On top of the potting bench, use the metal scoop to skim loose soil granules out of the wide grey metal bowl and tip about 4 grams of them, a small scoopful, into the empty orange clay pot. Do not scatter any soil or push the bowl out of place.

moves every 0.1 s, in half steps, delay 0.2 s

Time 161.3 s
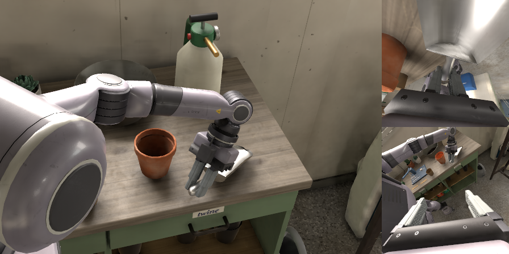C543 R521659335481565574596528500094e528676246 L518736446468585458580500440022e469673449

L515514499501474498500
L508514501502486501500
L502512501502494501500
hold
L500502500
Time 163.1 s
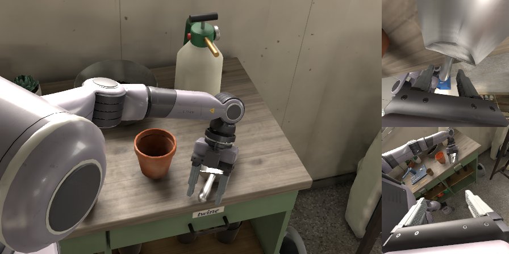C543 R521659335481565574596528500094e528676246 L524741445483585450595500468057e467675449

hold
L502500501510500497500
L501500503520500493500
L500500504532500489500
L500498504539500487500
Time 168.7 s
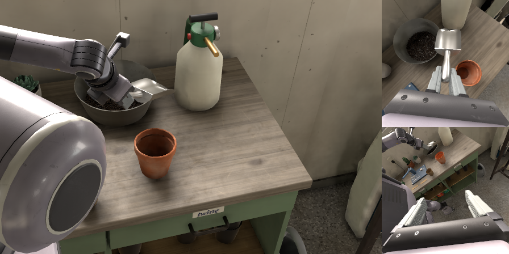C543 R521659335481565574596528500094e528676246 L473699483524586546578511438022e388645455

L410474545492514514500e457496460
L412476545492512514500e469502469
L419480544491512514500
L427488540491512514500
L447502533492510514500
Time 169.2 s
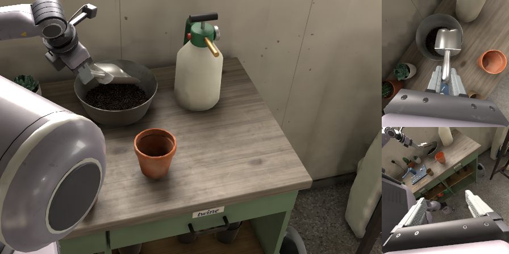C543 R521658335481565574596528500094e528676246 L449692495519592535568514428022e374643444

L471518525492506514500
L493532519491504514500
L505536515489502511500
L508532512492500510500
L506522507495498507500
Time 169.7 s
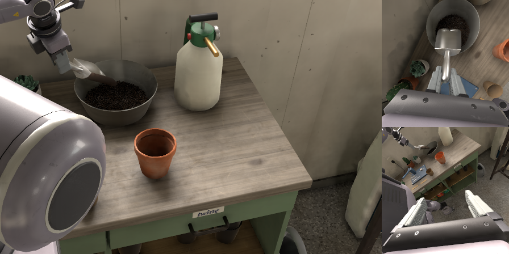C543 R521659335481565574596528500094e528676246 L438695503510596525560514421022e375642445

L503512503
L502504501500500500500
L500500500
L500498500
hold
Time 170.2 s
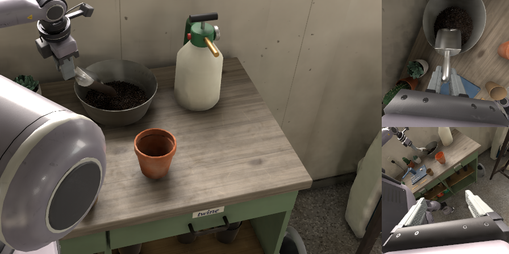C543 R521659335481565574596528500094e528676246 L439700505505598521560514421022e380642449

hold
L504510501
L507520503501502498500
L510530506
L510532506500502496500e508510507
L512530507e508514507
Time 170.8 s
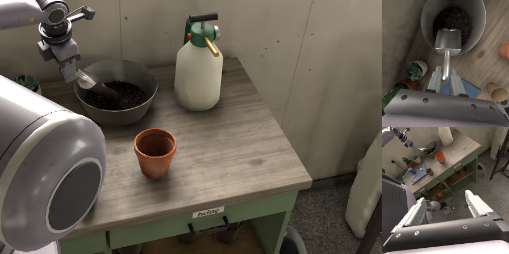C543 R521659335481565574596528500094e528676246 L440703505506598521559513420022e380642450

L515522510501502496500e510506508
L517516513e517500513
L516510515503502497500e512500509
L515508516503500497500e510508508
L515506516503500497500e512506509
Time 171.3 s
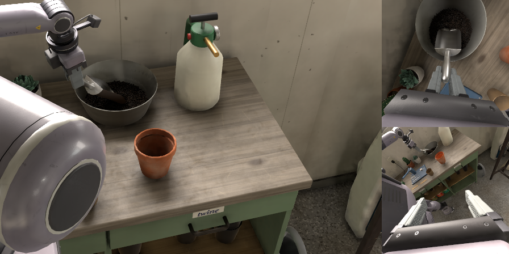C543 R521659335481565574596528500094e528676246 L444709508508597521558512420022e383643452

L518506515503500497500
L516506515504500495500
L515506512505500493500
L511504511507500494500
L506502507510500491500
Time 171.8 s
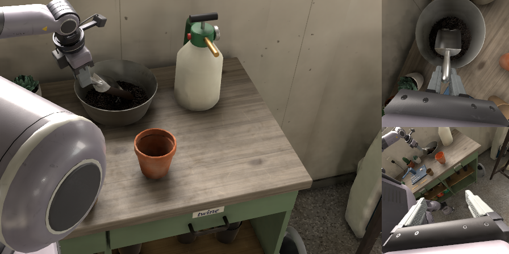C543 R521659335481565574596528500094e528676246 L448711512512596524559513420022e386644454

L498500499514500486500
L490496492517500483500
L486494486519500479500
L482492480522502476500
L479490477525502475500e438508438
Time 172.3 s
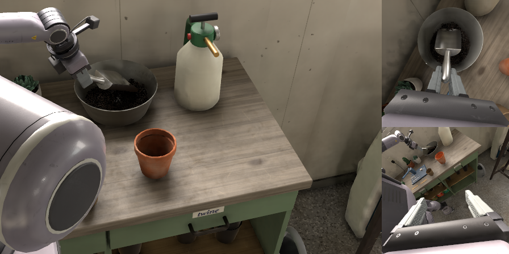C543 R521659335481565574596528500094e528676246 L448711512522591535561515422022e382644451

L479490477525500473500
L480492479523500473500
L485496484521502478500
L490496488517500483500
L497498492511500489500
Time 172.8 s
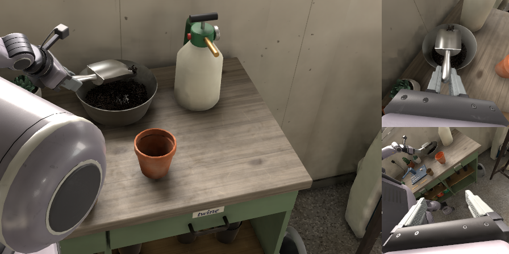C543 R521659335481565574596528500094e528676246 L442709507542574553564517425022e367646436

hold
L498500499
hold
hold
hold
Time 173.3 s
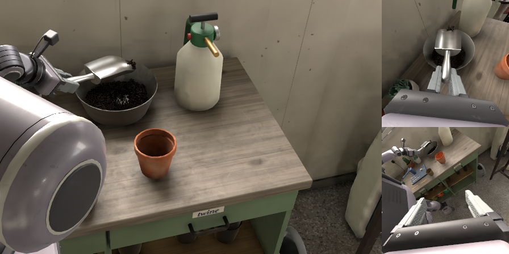C543 R521659335481565574596528500094e528676246 L441709505546567558565518426022e363650429

hold
hold
hold
hold
hold
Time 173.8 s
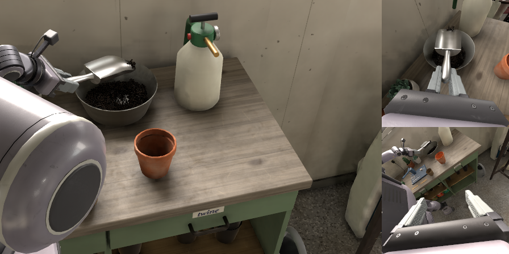C543 R521659335481565574596528500094e528676246 L441709505546568558565518426022e363650429

hold
hold
L500494500493500506500
L498486499487500512500
L499480502482500519500
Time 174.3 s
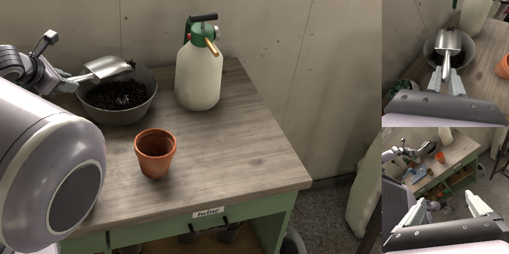C543 R521659335481565574596528500094e528676246 L441709505546568557565518426022e363650429

L499478502479498522500
L502480505477498526500
L504480506477500526500
L508482507475500525500
L509484510475500525500
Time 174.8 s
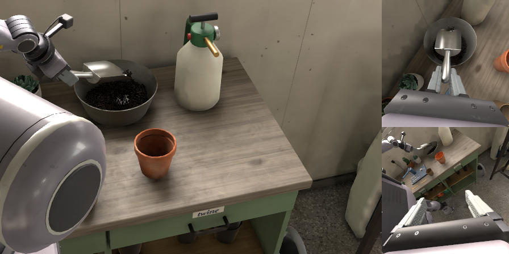C543 R521659335481565574596528500094e528676246 L441704506530585543562516423022e369639438

L512488513478500524500
L514494514479498520500
L511506511485498516500
L510520508492500510500
L506530507
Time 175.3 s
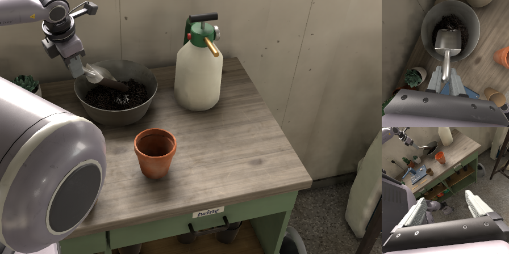C543 R521659335481565574596528500094e528676246 L444701508511597522559512420022e382637450

L506534507
L507528509
L513520511503500499500
L514512514503500497500
L514508514504500495500
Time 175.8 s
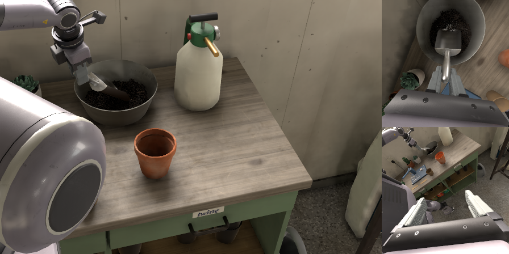C543 R521659335481565574596528500094e528676246 L447708510508598520558512420022e387639454

L513506511504500495500
L513506511506500496500
L511506511507500494500e496508499
L508506507508500490500
L503502503511500487500
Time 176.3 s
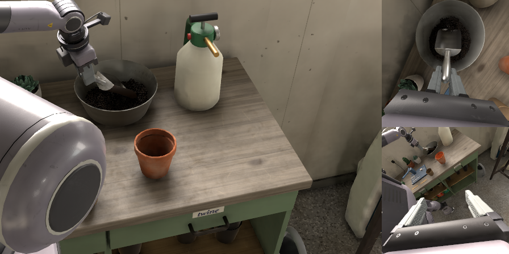C543 R521659335481565574596528500094e528676246 L450711514511596524559513420022e390640456

L495500496514502486500
L489496489518502481500
L482494485521500480500
L476492478522500476500
L476490474523500474500
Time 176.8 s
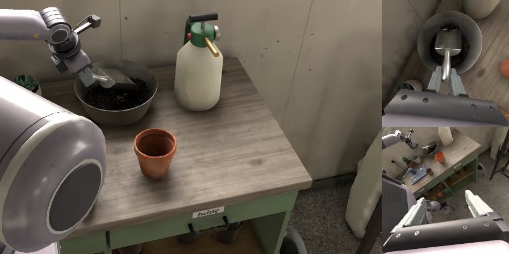C543 R521659335481565574596528500094e528676246 L449711513524590536561515422022e384639452

L476490474523500474500
L478492474522500476500
L483496478521502478500
L487498484517502483500
L493498491508500490500
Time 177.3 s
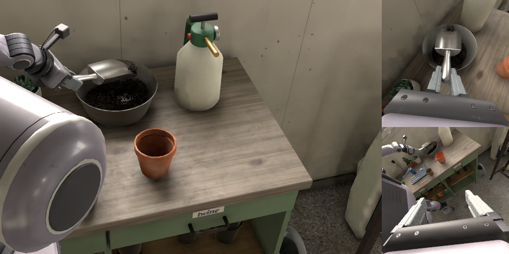C543 R521659335481565574596528500094e528676246 L443709507542574553565517426022e370638438

hold
hold
hold
L499500502503500499500
hold
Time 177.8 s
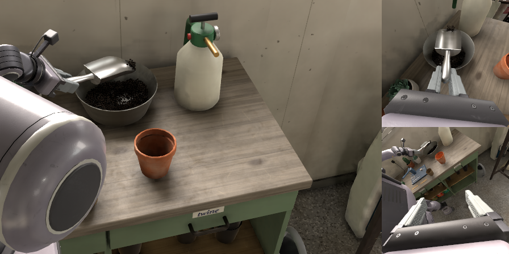C543 R521659335481565574596528500094e528676246 L441709505546568557565517426022e365642432

hold
hold
hold
hold
L492494503495506507500
